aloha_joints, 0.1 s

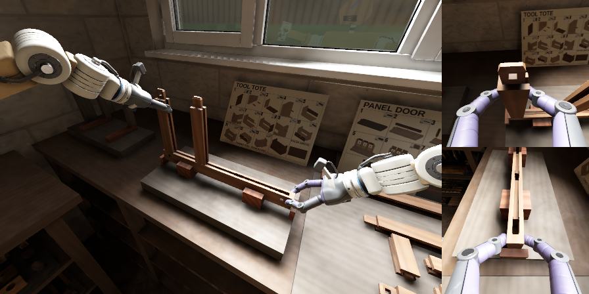R joints 82 23 -74 73 -59 12 149, 508 -36 101, 12 70 -70, 99 -17 0, 19, tips 0 -19 145, 0 17 145. L joints 124 64 -105 99 -53 -8 -156, 577 401 278, 80 -12 -59, -16 -99 -1, 31, tips 0 22 145, 0 -26 146. Torso joints 450. Base. Head 20 34. Camera 109 31 517, 77 28 -57, 34 -94 0
[2.161, 1.123, -1.830, 1.721, -0.928, -0.138, -2.714, 0.25, 0.000, 0.022, 0.145, 0.000, -0.026, 0.146, 1.425, 0.405, -1.300, 1.272, -1.035, 0.208, 2.594, 0.15, 0.000, -0.019, 0.145, 0.000, 0.017, 0.145, 0.450, 0.000, 0.000, 0.000, 0.349, 0.599]

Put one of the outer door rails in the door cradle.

[2.161, 1.122, -1.831, 1.721, -0.931, -0.137, -2.713, 0.22, 0.000, 0.024, 0.145, 0.000, -0.026, 0.146, 1.425, 0.404, -1.300, 1.271, -1.034, 0.207, 2.594, 0.13, 0.000, -0.020, 0.145, 0.000, 0.018, 0.145, 0.450, 0.000, 0.000, 0.000, 0.349, 0.599]
